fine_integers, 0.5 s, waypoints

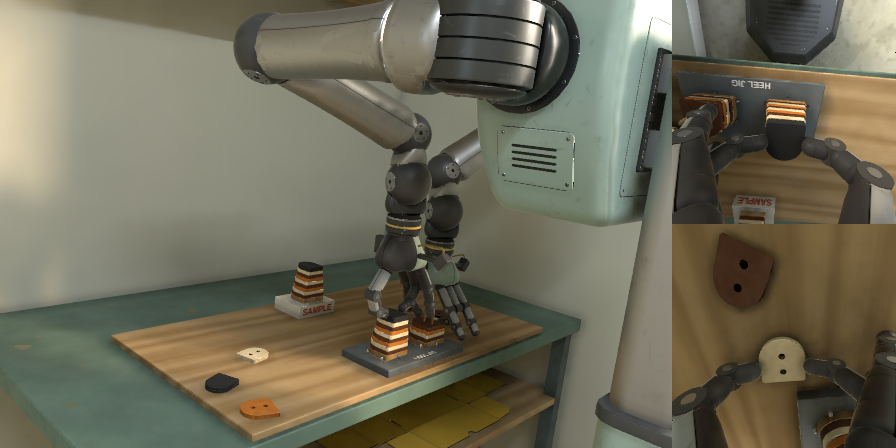R 413 -226 24, 0 0 -100, -100 3 0, 41, tips 0 -32 129, 23 97 134, 0 27 130, -23 96 135. L 341 -9 99, 1 -2 -100, 0 100 -2, 33, tips 0 27 129, 23 -78 145, 0 -24 130, -23 -78 145. Base. Camera -311 822 444, 69 -70 -18, -70 -71 10
41270,-22587,2437,21881,-22488,-34,4098,0,-3177,12892,2303,9675,13420,0,2691,13045,-2303,9591,13500,34126,-932,9857,-70,31303,-316,3260,0,2666,12888,2303,-7813,14499,0,-2363,13009,-2303,-7803,14531,0,0,0

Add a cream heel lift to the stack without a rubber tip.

40868,-21676,9632,23276,-21090,-80,2572,0,-2469,12692,2303,8980,13920,0,1588,12771,-2303,9518,13525,34059,-915,10189,-65,31322,-304,3249,0,2763,12830,2303,-7870,14457,0,-2251,12961,-2303,-7793,14538,2,-4,2
